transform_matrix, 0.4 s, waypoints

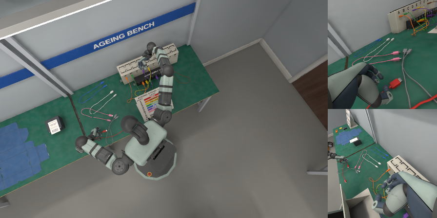R 445 -430 1154, -53 60 -60, 82 19 -54, 10, tips 14 23 91, 14 56 91, 5 37 62, -8 34 55. L 469 148 839, -25 -38 -89, -85 52 1, 10, tips 14 -24 90, 15 -55 91, 6 -37 63, -9 -34 56. Base. Camera -127 74 2523, 17 -25 -95, -79 -62 2
right matrix: 0.212 0.820 -0.531 0.445 0.780 0.185 0.597 -0.430 0.588 -0.541 -0.601 1.154; gripper: 0.010; thumb: 0.014 0.023 0.091; index: 0.014 0.056 0.091; middle: 0.005 0.037 0.062; ring: -0.008 0.034 0.055
left matrix: -0.461 -0.852 -0.246 0.469 -0.762 0.523 -0.382 0.148 0.454 0.011 -0.891 0.839; gripper: 0.010; thumb: 0.014 -0.024 0.090; index: 0.015 -0.055 0.091; middle: 0.006 -0.037 0.063; ring: -0.009 -0.034 0.056
base: 0.000 0.000 0.000

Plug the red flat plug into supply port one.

right matrix: 0.212 0.820 -0.532 0.445 0.781 0.185 0.597 -0.430 0.587 -0.542 -0.601 1.154; thumb: 0.014 0.023 0.090; index: 0.014 0.055 0.091; middle: 0.005 0.037 0.063
left matrix: -0.457 -0.857 -0.240 0.474 -0.762 0.516 -0.391 0.141 0.459 0.004 -0.888 0.797; gripper: 0.006; thumb: 0.014 -0.025 0.091; index: 0.015 -0.054 0.092; ring: -0.009 -0.033 0.056
